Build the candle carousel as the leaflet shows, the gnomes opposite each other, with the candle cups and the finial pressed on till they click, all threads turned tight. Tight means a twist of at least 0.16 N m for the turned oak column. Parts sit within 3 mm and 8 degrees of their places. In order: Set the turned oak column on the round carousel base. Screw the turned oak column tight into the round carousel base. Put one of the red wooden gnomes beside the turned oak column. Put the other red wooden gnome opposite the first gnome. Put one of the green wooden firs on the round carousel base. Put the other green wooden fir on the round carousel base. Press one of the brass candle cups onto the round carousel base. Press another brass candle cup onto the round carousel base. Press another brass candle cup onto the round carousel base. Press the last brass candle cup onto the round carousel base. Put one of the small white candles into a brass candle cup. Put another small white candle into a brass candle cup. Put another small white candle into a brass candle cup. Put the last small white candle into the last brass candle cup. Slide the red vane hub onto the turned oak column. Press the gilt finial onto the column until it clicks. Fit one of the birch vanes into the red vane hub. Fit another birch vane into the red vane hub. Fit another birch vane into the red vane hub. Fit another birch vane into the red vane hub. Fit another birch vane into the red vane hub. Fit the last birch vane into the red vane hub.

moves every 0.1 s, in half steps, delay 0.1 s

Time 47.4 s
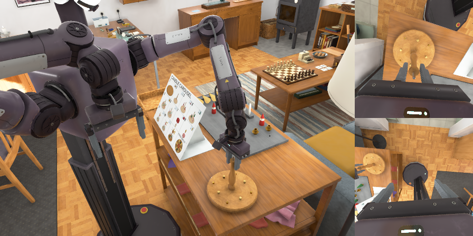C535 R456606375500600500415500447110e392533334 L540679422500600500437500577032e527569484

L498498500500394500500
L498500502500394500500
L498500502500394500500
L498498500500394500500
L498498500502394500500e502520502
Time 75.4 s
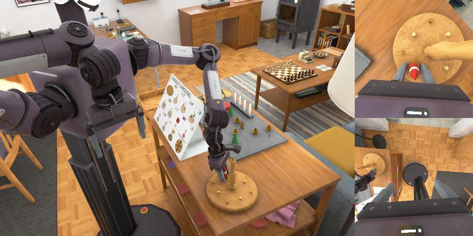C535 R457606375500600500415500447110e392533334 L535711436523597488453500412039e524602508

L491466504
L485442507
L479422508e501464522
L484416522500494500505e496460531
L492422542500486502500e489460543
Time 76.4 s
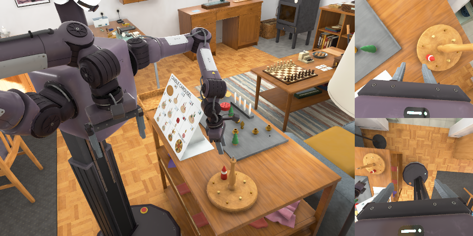C535 R457606375500600500415500447110e392533334 L535687456521598494471500404044e516590529

L533504597501472506500
L532504595501472504500
L532504595501472504500
L529504598501472506500
L525504599501472506500
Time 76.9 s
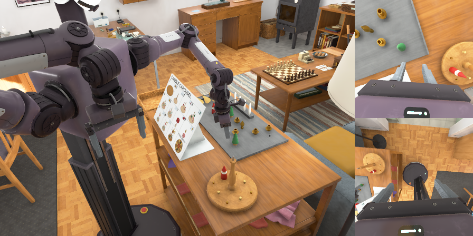C535 R457606376500600500415500447110e392533334 L545689484517599499499500400044e503588544

L516504599501472506500
L509504600501472504500
L498504600499472504500
L488504601499472504500
L482502600499472504500
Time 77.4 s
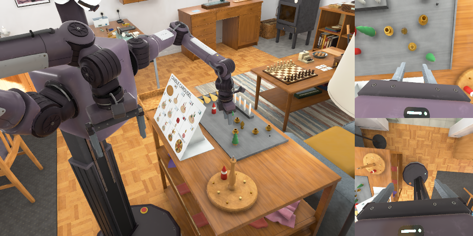C535 R457606376500600500415500447110e392533334 L549690512511599503526500403044e492586552

L478502599499472504500e459496519
Re502500502 L478504599499472504500e461500518
L478504599497472505500e468502511
L477502597497472505500e471498510
L475504597499472504500e479498508
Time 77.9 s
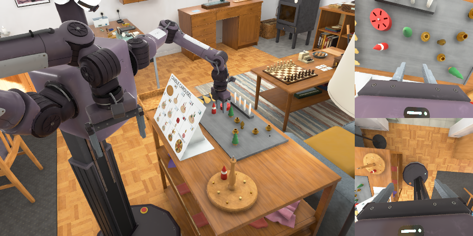C535 R457605376500600500415500447110e392533334 L544692540505600503551500414044e480585558

L477502595499474504500
L479502586497476505500
L482502571496480503500
L486500552498484502500
L490498533500490502500
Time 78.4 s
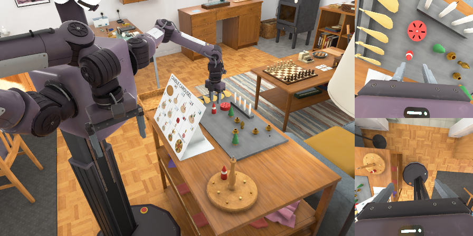C535 R457606376500600500415500447110e392533334 L539693565500600500570500429044e476585559

hold
L496498501
hold
hold
hold
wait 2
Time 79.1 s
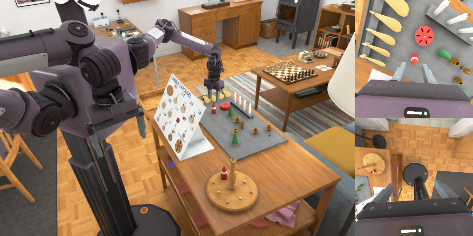C535 R457606376500600500415500447110e392533334 L538693569499600500573501432044e476584559

L496498499
hold
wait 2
L497516496500500498500
L497538495
L499556494
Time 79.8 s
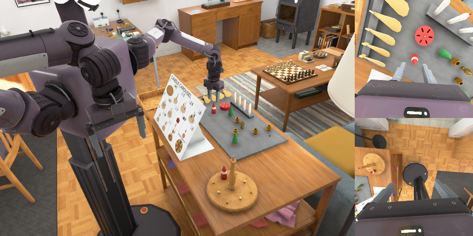C535 R457606376500600500415500447110e392533334 L538695569500600500573500432044e476585559

L499566494
L499562496
L498552498
L496536499
L496520499
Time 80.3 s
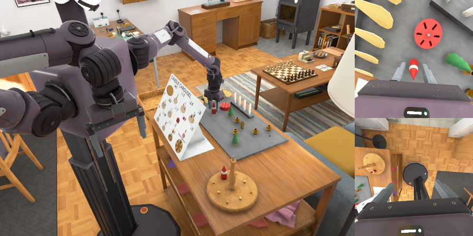C535 R457606376500600500415500447110e392533334 L538712568499600500573500432044e487587554

hold
L498500498
L498498498500500498460
L498498498500500500460
L498498500500500500460
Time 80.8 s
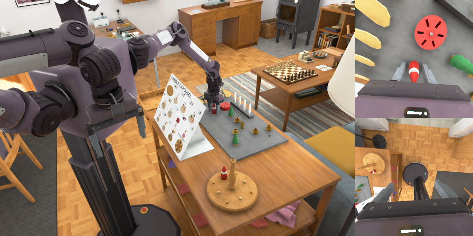C535 R457606376500600500415500447110e392533334 L538715568500600500573500432044e489588553

hold
L498498500500500500466
hold
hold
hold
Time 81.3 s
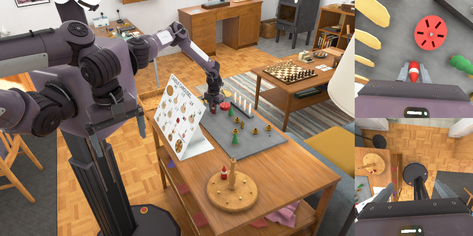C535 R457606376500600500415500447110e392533334 L538715568500600500573500432026e490588553

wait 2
L498480498
L501464494500496500500
L511454473500488500500
L520450451500482500500
L534458428500476500500
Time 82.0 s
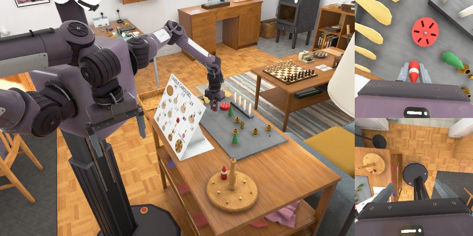C535 R457606376500600500415500447110e392533334 L540707564500600500577500436026e485586555

L543472411500472500500
L548480404500470500500
L549482402500470500500
L548482404500472500500
L546482405500472500500
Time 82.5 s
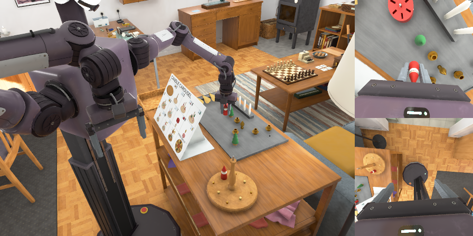C535 R457606376500600500415500447110e392533334 L553701539500600500591500460026e492587552

L544482405500470500500
L545482403500470500500
L548482404500472500500
L548482404500472500500
L543482403500470500500
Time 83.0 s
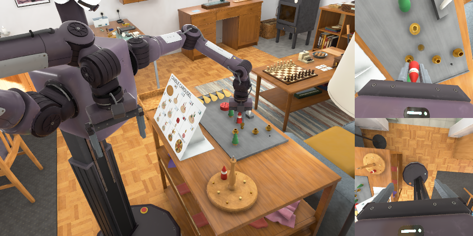C535 R457606376500600500415500447110e392533334 L566696512500600500599500487026e506589541

L536482400500470500500
L526482399500472498500
L513480395500472498500
L496480395500470500500
L480480396500470500500e526500450
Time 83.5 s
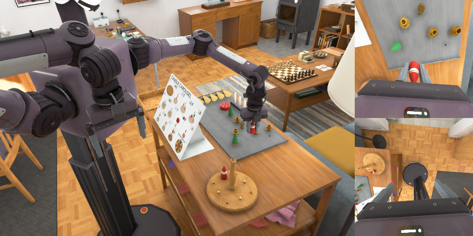C535 R457606376500600500415500447110e392533334 L574691484500600500599500515026e518592525

L468482396500472500500e523498452
L464482397500472500500
L463482399500470500500
L463482399500470500500
L461482400500472500500
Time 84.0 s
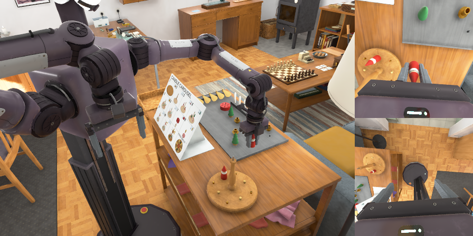C535 R457606376500600500415500447110e392533334 L566687455500600500590500543026e524592512

L460484398500470500500e516496431
L460484398498470500500e518478421
L463482399500472500500e513466414
L463484399500470500500e507464407
L463492401500470500500e501482406
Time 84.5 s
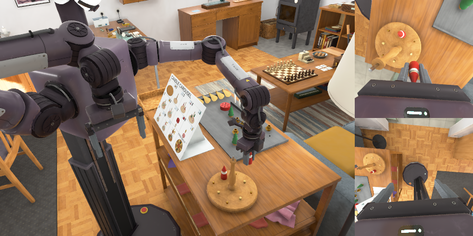C535 R457605375500600500415500447110e392533334 L556683427500600501575500566026e528589493

L465518411500470500500e494514411
L470546425498472500500e489536418
L480570451498474498500
L490580480500476498500
L497566496498482500500
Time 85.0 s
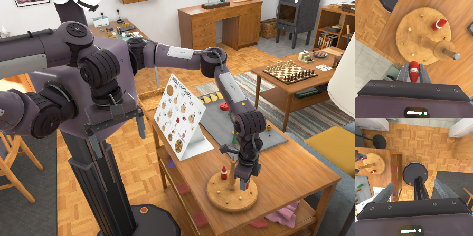C535 R457606375500600500415500447110e392533334 L548694406500600501554500584026e526593471

L498546502498486500500
L498524502
hold
hold
hold
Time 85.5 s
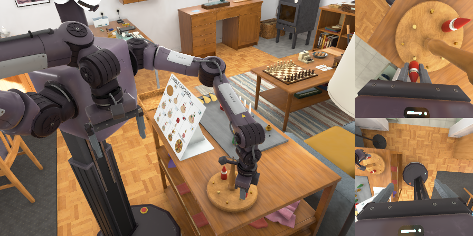C535 R457606375500600500415500447110e392533334 L548703406499600500547500588026e524600468

hold
hold
L499498504
L499498506
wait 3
L495502503
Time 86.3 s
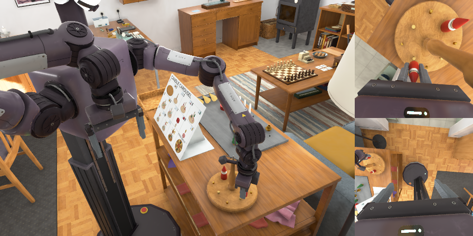C535 R457606375500600500415500447110e392533334 L548703407499600500547500588026e524600468

L489508504
L487512507
L489514506
L491514506
L493514506
